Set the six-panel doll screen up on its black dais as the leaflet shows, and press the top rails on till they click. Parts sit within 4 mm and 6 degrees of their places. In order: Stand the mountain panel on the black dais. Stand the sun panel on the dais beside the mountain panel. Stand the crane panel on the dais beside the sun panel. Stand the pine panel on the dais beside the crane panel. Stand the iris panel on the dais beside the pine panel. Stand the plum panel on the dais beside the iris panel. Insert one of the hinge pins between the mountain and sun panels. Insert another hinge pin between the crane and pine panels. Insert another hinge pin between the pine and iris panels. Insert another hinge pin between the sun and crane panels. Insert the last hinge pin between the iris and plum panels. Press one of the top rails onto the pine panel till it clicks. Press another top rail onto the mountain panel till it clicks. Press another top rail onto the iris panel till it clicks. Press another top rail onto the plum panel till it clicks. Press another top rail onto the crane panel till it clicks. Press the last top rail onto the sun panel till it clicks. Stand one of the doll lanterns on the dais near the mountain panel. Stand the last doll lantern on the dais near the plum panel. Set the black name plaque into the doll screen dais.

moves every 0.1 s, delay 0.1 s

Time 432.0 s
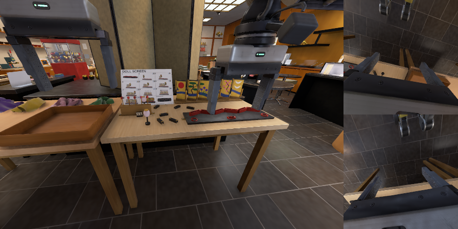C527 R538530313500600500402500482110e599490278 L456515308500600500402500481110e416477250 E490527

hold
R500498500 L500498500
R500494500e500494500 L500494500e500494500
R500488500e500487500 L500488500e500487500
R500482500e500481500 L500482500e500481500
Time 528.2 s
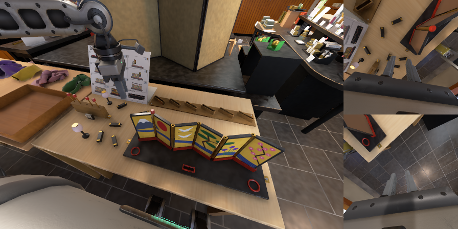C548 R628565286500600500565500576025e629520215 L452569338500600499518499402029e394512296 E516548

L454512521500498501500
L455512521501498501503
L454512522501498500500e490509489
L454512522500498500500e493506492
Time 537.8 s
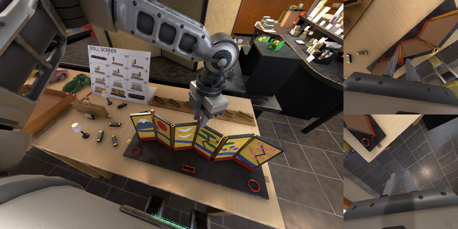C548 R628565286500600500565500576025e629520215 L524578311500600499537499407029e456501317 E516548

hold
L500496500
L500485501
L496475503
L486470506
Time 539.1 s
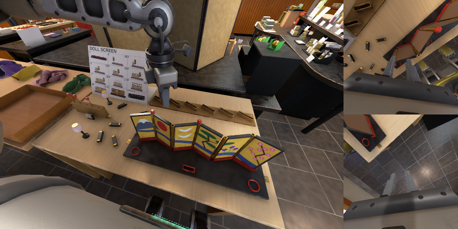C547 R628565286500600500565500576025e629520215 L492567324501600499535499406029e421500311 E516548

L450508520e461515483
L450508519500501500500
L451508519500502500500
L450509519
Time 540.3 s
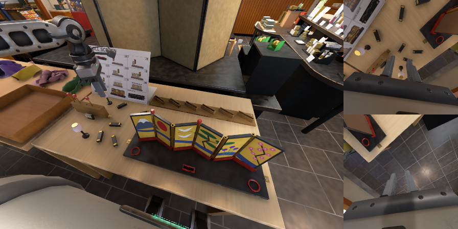C548 R628565286500600500565500576025e629520215 L423578351501600499528499404032e386521289 E516548

L451508520501501501500
L450508519501501501500
L453509518
L462513516
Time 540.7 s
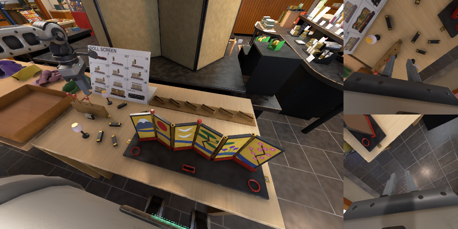C548 R628565286500600500565500576025e629520215 L401581359501600499527499404032e386523289 E516548

L474516511
L488518506
L497516502
L500510500500501500500
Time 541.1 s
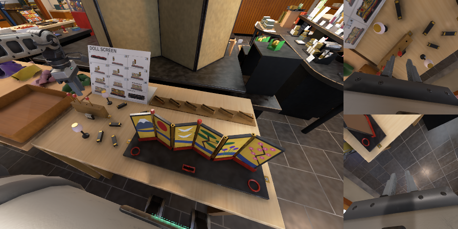C548 R628565286500600500565500576025e629520215 L392587363501600499526499404032e388524292 E516548

L501504500
hold
hold
L500500500
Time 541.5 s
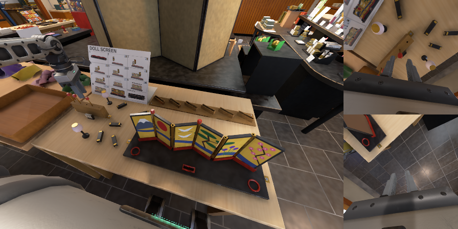C548 R628565286500600500565500576025e629520215 L392590363501600499526499403032e388524292 E516548

hold
L500503500
L501510502501500501500
L501516503
L501516502
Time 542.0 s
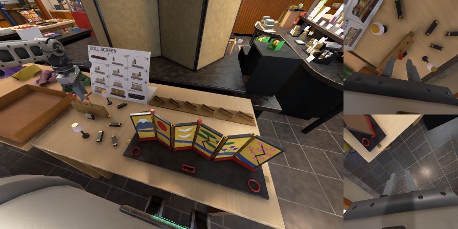C548 R628565286500600500565500576025e629520215 L392594364500600500526500403032e388525293 E516548

L501512501
L500506500
L500502500
hold
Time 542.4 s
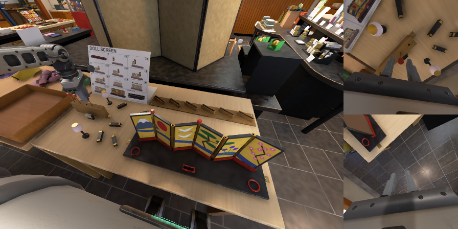C548 R628565286500600500565500576025e629520215 L392597364500600500526500403032e389526293 E516548

L500500500500500500468
hold
hold
hold
hold
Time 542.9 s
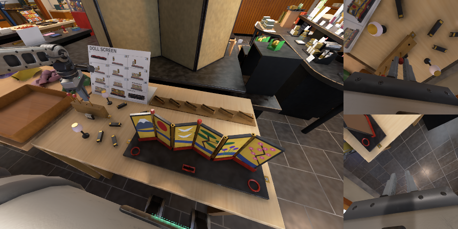C548 R628565286500600500565500576025e629520215 L392597364500600500526500403014e389526293 E516548

hold
L500488500
L500475500
L500464500
L500458500
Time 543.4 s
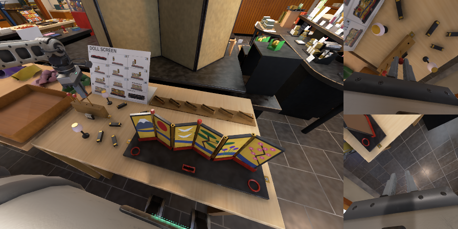C548 R628565286500600500565500576025e629520215 L392590364500600500526500403014e388525293 E516548

L500453500
L501450499e502485500
L508450496500501500500e502483500
L517452493
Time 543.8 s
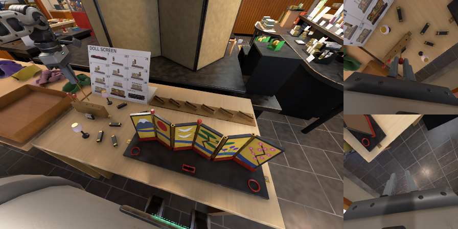C548 R628565286500600500565500576025e629520215 L394567363500600501525501403014e388519291 E516548

L529461487499501500500
L539471483499501500500
L545480480500501500500
L548486478500501500500
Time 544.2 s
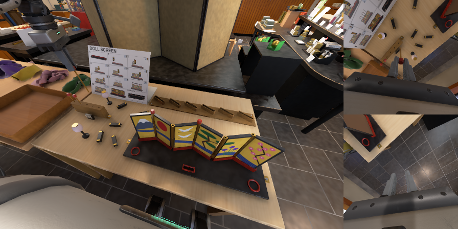C548 R628565286500600499565500576025e629520215 L409553356499600501524501403014e388516290 E516548

L549490478
L550493478499502499500
L550494478e506489504
L550494478
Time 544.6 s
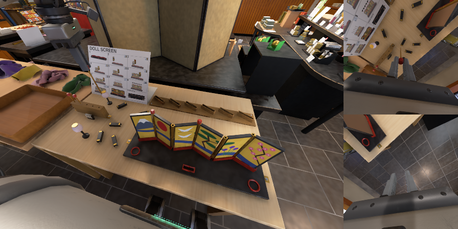C548 R628565286500600499565500576025e629520215 L428549348499600500522501402014e388514290 E516548

L550493478500501499500
L550494478500502499500
L550494478
L550493478499501500500e522481514
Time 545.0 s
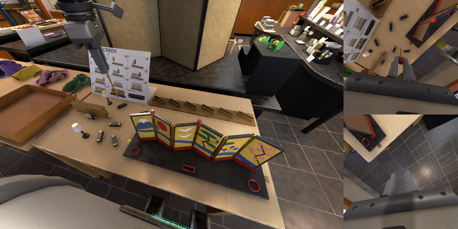C548 R628565286500600500565500576025e629520215 L452546337500600501520501402014e395507296 E516548

L550493478499502500500e525479514
L550493478500502499500e528479514
L550493478e530481514
L550493478500501499500e533481513
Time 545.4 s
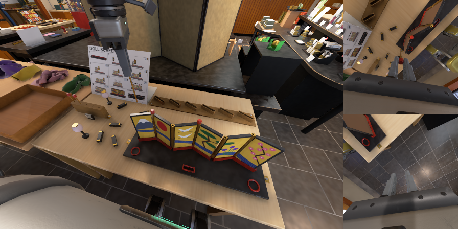C548 R628565286500600500565500576025e629520215 L471544329499600500518500402014e404500300 E516548

L550493479e537481512
L549493479500501500500e539481510
L549493478500502499500e541483508
L549493478e543484505
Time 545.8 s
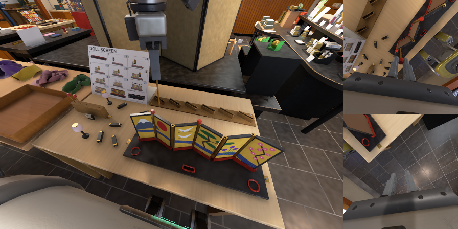C548 R628565286500600500565500576025e629520215 L496540318500600500516501401014e425490306 E516548

L549493478e545486503
L550493478500501500500e547487500
L550493478e548489497
L549494478500501499500e548492495
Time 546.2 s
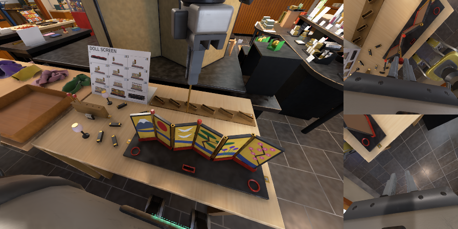C548 R628565286500600499565500576025e629520215 L518537308499600500515500401014e446484307 E516548

L549495478500501499500e548494492
L548498479
L540507483
L530517487
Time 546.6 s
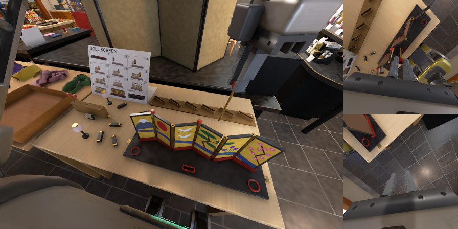C547 R628565286500600500565500576025e629520215 L538537299500600500514500401014e465483303 E516548

L515521493
L505519498
L500513500
L499506501
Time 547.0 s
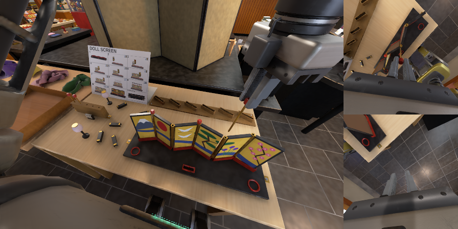C548 R628565286500600500565500576025e629520215 L542545297500600500514500401014e470485304 E516548

L499502501
hold
L500500500
hold
L500501500
L501504499500501500500
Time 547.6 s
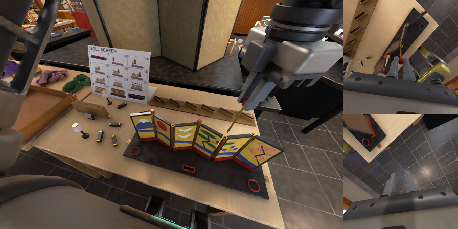C548 R628565286500600500565500576025e629520215 L542545298500600500514500401014e470486304 E516548

L502508499499501501500
L502510499499501501500
L501510499
L500510499
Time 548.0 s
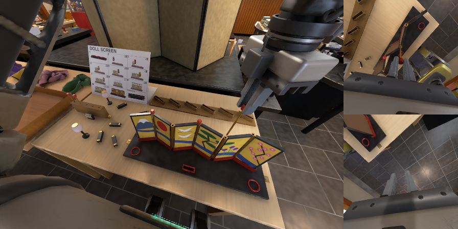C548 R628565286500600500565500576025e629520215 L542549297499600499512499401014e471487305 E516548

L500511499
L500518500
L500526500
L500532500e504509505
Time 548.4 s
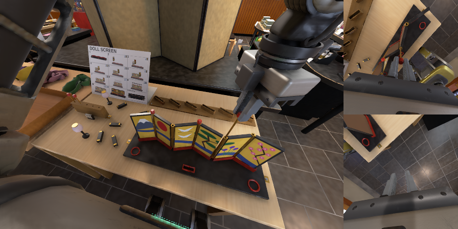C548 R628565286500600500565500576025e629520215 L542556297499600499512499401014e472489306 E516548

L500534500e505510504
L500534500e506512505
L500533500e506514506
L500529500e505511505
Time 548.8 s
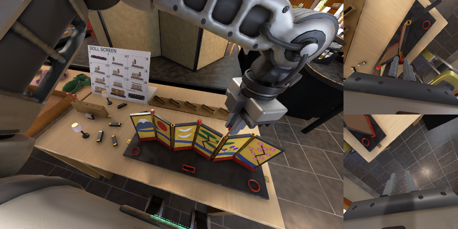C548 R628565286500600500565500576025e629520215 L542570297499600499512499401014e474494308 E516548

L500523500e505509503
L500512500e502504501
L500504500
hold
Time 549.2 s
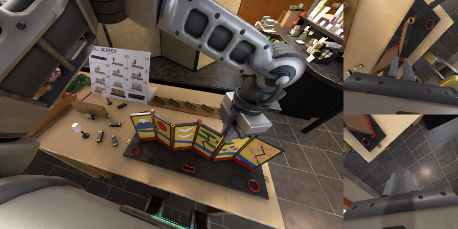C548 R628565286500600500565500576025e629520215 L542579297499600499512499401014e476498309 E516548

hold
L500499500500500500515
hold
hold
hold
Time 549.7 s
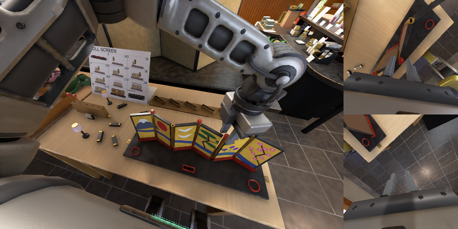C548 R628565286500600500565500576025e629520215 L542578297499600499512500401029e476498309 E516548

L500498500
L500488500
L498477501
L487474506
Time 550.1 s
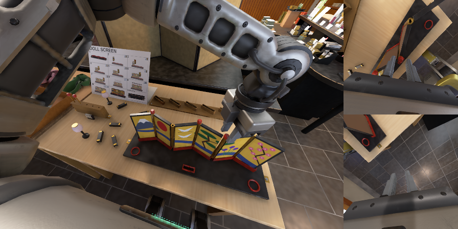C548 R628565286500600500565500576025e629520215 L542573297499600499512500401029e475496309 E516548

L475478511500501500500
L462488516
L453497520500501500500
L449503522500501500500
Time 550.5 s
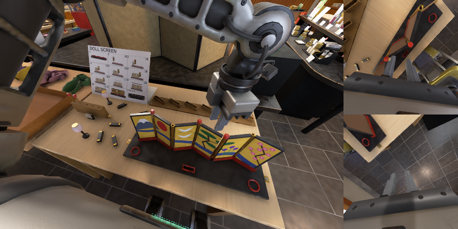C548 R628565286500600500565500576025e629520215 L527567304500600500511500401029e458492312 E516548

L449505522e449502504
L449505521500501501500e450503500
L449505522500502501500e449507498
L449505522e449510495
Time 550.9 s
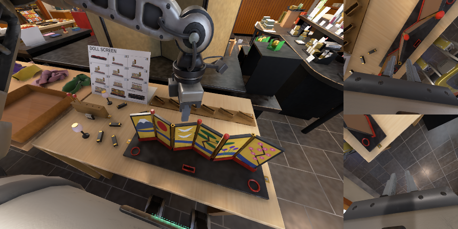C548 R628565286500600500565500576025e629520215 L504569313500600500509500400029e435494312 E516548

L449505522500501500500e450511491
L449505521500501500500e452513488
L449505521500501501500e455515485
L449505522500501501500e458517483
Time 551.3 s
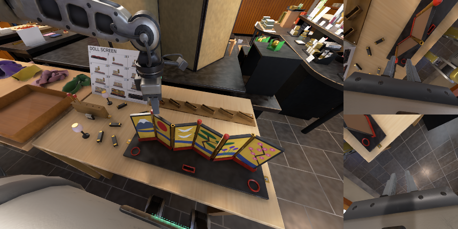C547 R628565286500600500565500576025e629520215 L482572323500600499508499400029e414500307 E516548

L450505522500502500500e460518481
L450505522
L449505522500501501503e466526480
L449505522500501501500
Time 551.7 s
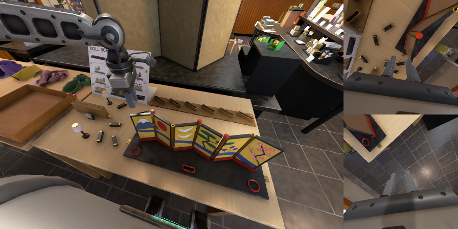C547 R628565286500600500565500576025e629520215 L460574332501600499505499400032e397510298 E516548

L449505522500501501500
L449505522501501501500
L449505522501502500500
L449505522
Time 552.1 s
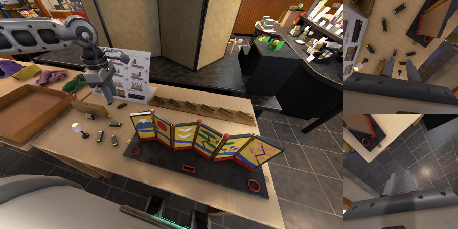C548 R628565286500600500565500576025e629520215 L437576342501600500503500400032e387518290 E516548

L449505522500501501500
L449505522500501501500
L450504522
L450505521500501500500
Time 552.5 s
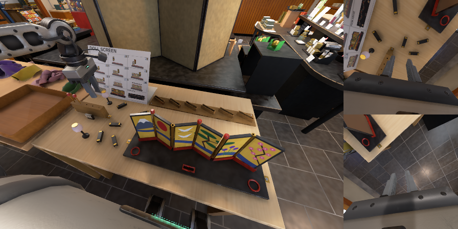C548 R628565286500600500565500576025e629520215 L418578350500600499502499400032e384522286 E516548

L450505522
L449505523501502501500
L450504523
L450504522
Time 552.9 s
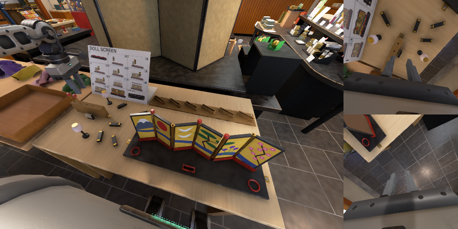C548 R628565286500600500565500576025e629520215 L395580359500600499500499400032e385523287 E516548

L451505522500501500500
L458509520
L469514516
L483517509
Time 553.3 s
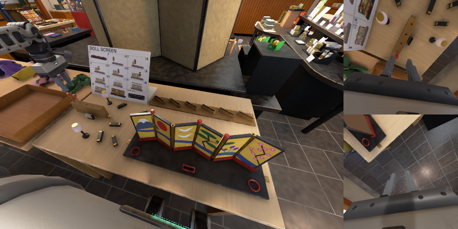C548 R628565286500600500565500576025e629520215 L376583367501600499500499400032e392523297 E516548

L495517504
L500512502
L501506501
hold
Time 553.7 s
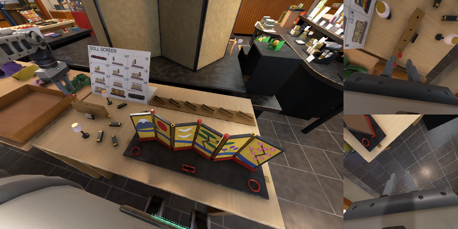C548 R628565286500600500565500576025e629520215 L373589369500600499499499400032e395527301 E516548

hold
L500500500
hold
L500501500
L500508500
L501516501501500501500
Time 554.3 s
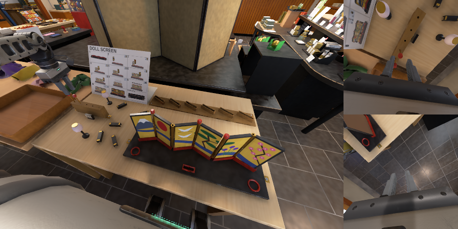C548 R628565286500600500565500576025e629520215 L373591369500600499499499400032e395527301 E516548

L501518501
L500515500
L500509501
hold
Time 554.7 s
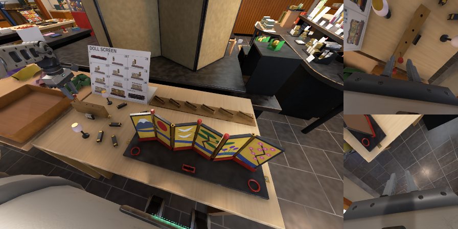C548 R628565286500600500565500576025e629520215 L373597369499600500499500400032e396530302 E516548

hold
L500500500500500500468
hold
hold
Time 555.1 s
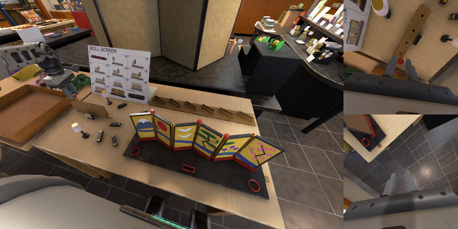C548 R628565286500600500565500576025e629520215 L373597369499600500499500400014e396530302 E516548

hold
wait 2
L500488500e500492500
L500476500e499485498
L500465499e497485497
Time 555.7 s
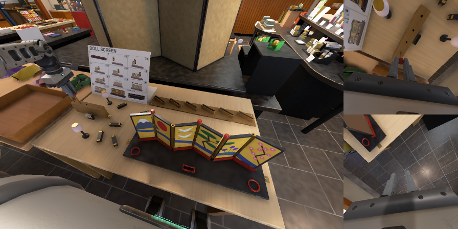C548 R628565286500600500565500576025e629520215 L373592370499600500499500400013e396527301 E516548

L500459499e498484497
L501454499e499484498
L505452498500501500500e499482496
L515455492
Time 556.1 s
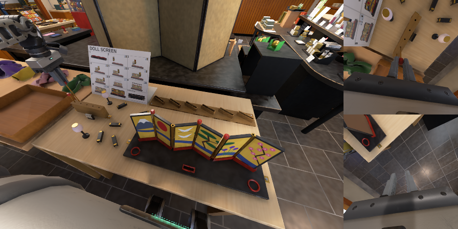C548 R628565286500600500565500576025e629520215 L374573369500600501499501400013e395520299 E516548

L527460487500502500500
L536469482
L542477479499501499500
L546484478499501499500
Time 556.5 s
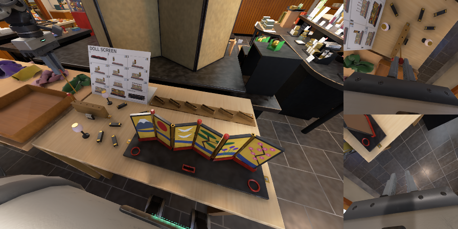C548 R628565286500600499565500576025e629520215 L388559362499600501497501400013e388516290 E516548

L548488477
L548491477499501499500
L548491477499502499500
L549492477e499495496
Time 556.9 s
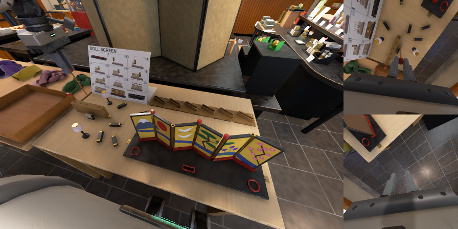C548 R628565286500600499565500576025e629520215 L409554352499600500495500400013e385517286 E516548

L549492477500502499500
L549492477
L549492477499501499500
L549492477499502499500
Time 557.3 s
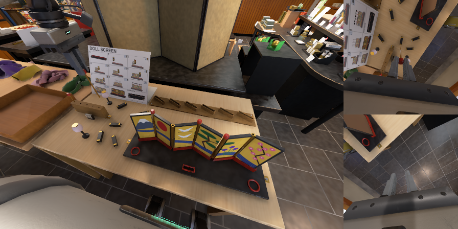C548 R628565286500600500565500576025e629520215 L430550342499600501493501400013e386514287 E516548

L549492477499502499500
L550492477e515480511
L550492477499501499500e518477512
L549491476499502499500e520478513
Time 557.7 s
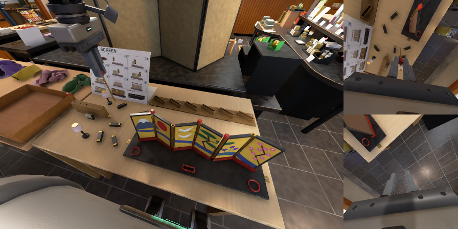C548 R628565286500600499565500576025e629520215 L451546332500600501491501400013e393506292 E516548

L548491476e523478514
L548492477499501499500e527477514
L549492478500502499500e531476514
L549491477e534477513
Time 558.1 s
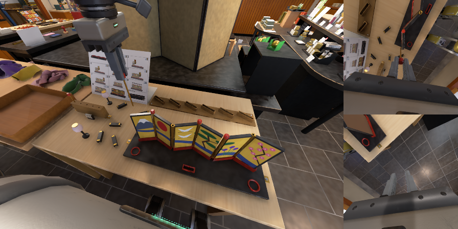C548 R628565286500600500565500576025e629520215 L469543323500600500489500401013e401498296 E516548

L548491477e536477511
L548491477499501499500e539478509
L546492478
L537499482
